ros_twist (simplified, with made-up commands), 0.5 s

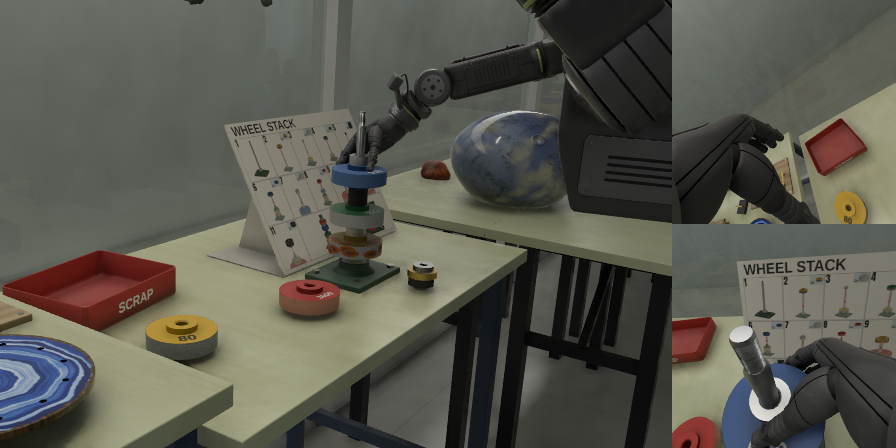R 487 -404 945, 15 65 -74, 84 -48 -24, 70, tips 13 -1 106, 17 80 106, 3 82 105, -11 79 103, -23 80 90. L 566 -52 1225, 0 0 -100, -100 0 0, 81, tips 13 10 103, 18 -89 104, 3 -90 105, -11 -90 102, -24 -88 86. Base. Camera 112 876 1207, 29 -92 -27, -95 -31 5

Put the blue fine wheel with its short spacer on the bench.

right_twist: {linear: {x: 0.000, y: 0.000, z: 0.144}, angular: {x: 0.00, y: 0.00, z: 0.05}}
right_gripper: {position: 0.055}
right_thumb: {thumb_x: 0.000, thumb_y: 0.000, thumb_z: 0.000}
right_index: {index_x: 0.000, index_y: 0.000, index_z: 0.000}
right_middle: {middle_x: 0.000, middle_y: 0.000, middle_z: 0.000}
right_ring: {ring_x: 0.000, ring_y: 0.000, ring_z: 0.000}
right_little: {little_x: 0.000, little_y: 0.000, little_z: 0.000}
left_twist: {linear: {x: 0.000, y: 0.000, z: 0.000}, angular: {x: 0.00, y: 0.00, z: 0.00}}
left_gripper: {position: 0.081}
left_thumb: {thumb_x: 0.000, thumb_y: 0.000, thumb_z: 0.000}
left_index: {index_x: 0.000, index_y: 0.000, index_z: 0.000}
left_middle: {middle_x: 0.000, middle_y: 0.000, middle_z: 0.000}
left_ring: {ring_x: 0.000, ring_y: 0.000, ring_z: 0.000}
left_little: {little_x: 0.000, little_y: 0.000, little_z: 0.000}
cmd_vel: {linear: {x: 0.000, y: 0.000}, angular: {z: 0.000}}
